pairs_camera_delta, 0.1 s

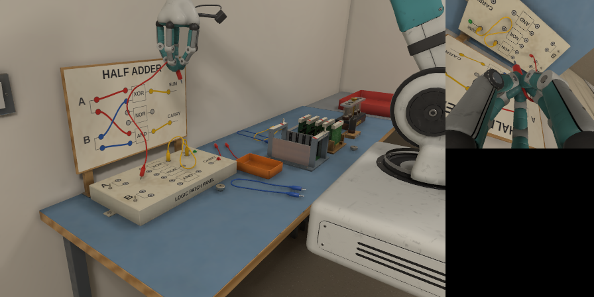R -112 -210 832, -8 93 37, -82 15 -55, 8, tips 0 -8 146, 7 1 144, 7 12 149, -7 11 149, -8 1 144. Base. Camera 440, 1 -94 -35

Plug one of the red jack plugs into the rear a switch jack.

position x=-23 y=+35 z=+8 rotation rx=-2.5 ry=-0.5 rz=+1.1 grip=-8 thumb thumb_x=+0 thumb_y=+11 thumb_z=-7 index index_x=-13 index_y=+0 index_z=-8 middle middle_x=-2 middle_y=-6 middle_z=-3 ring ring_x=+2 ring_y=-4 ring_z=-2 little little_x=+13 little_y=+0 little_z=-8 | base forward=+0 left=+0 turn_left=+0.0
